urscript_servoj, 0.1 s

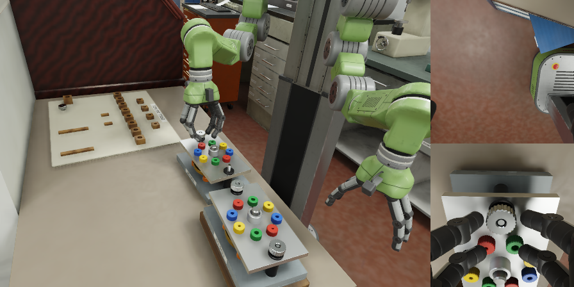R joints -26 -18 83 46 141 132 -10, 460 33 97, 3 18 -98, -99 16 0, 33, tips 18 -24 147, 18 25 147, -18 23 146, -18 -24 146. L joints 44 -21 73 63 117 152 163, 358 467 72, 0 0 -100, 0 -100 0, 126, tips 18 74 147, 18 -74 147, -18 -74 147, -18 74 147. Torso joints 760. Base. Camera 914 590 520, -57 -63 -53, -77 64 7
servoj([-0.4599, -0.3131, 1.4509, 0.8020, 2.4552, 2.3040, -0.1787]) # right
rq_move(189) # right
set_thumb([0.018, -0.024, 0.147]) # right
set_index([0.018, 0.025, 0.147]) # right
set_middle([-0.018, 0.023, 0.146]) # right
set_ring([-0.018, -0.024, 0.146]) # right
servoj([0.7720, -0.3731, 1.2722, 1.0925, 2.0392, 2.6462, 2.8383]) # left
rq_move(0) # left
set_thumb([0.018, 0.074, 0.147]) # left
set_index([0.018, -0.074, 0.147]) # left
set_middle([-0.018, -0.074, 0.147]) # left
set_ring([-0.018, 0.074, 0.147]) # left
set_torso([0.760])
set_base([0.000, 0.000, 0.0000])

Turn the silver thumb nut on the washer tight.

servoj([-0.4484, -0.2603, 1.5174, 0.6236, 2.4444, 2.3741, -0.7801]) # right
set_index([0.018, 0.024, 0.147]) # right
set_ring([-0.018, -0.023, 0.146]) # right
servoj([0.7723, -0.3738, 1.2741, 1.0917, 2.0383, 2.6474, 2.8371]) # left
set_base([0.000, 0.000, 0.0001])
